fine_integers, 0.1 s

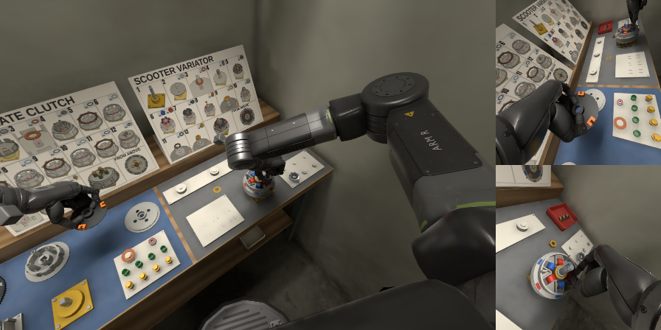R 458 -185 103, -9 -6 -99, 55 -84 0, 0, tips 16 37 122, 16 56 123, 7 44 70, -10 40 63, -21 39 56. L 422 300 157, -13 -18 -97, -82 57 0, 11, tips 17 -29 107, 18 -65 108, 6 -46 62, -10 -43 56, -22 -42 51. Base. Head -15 50. Camera 67 -18 665, 62 -17 -77, -26 -97 0
45830,-18468,10258,29753,8878,-1581,0,1555,3721,12190,1644,5573,12293,676,4351,7048,-1021,4030,6263,-2074,3904,5640,42229,30028,15687,13552,-26064,1497,1144,1681,-2865,10652,1766,-6465,10830,621,-4553,6247,-1020,-4272,5616,-2184,-4153,5080,0,0,0,-2624,8722

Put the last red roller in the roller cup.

45905,-18476,13863,29755,8880,-1604,1014,1552,2868,12415,1524,6501,12518,575,4353,7309,-1025,4035,6521,-2082,3904,5899,42273,30027,15711,13550,-26064,1498,0,1768,-3855,10167,1945,-5454,10326,624,-4555,6239,-1056,-4220,5595,-2117,-4073,5147,-6,4,-1,-2624,8705
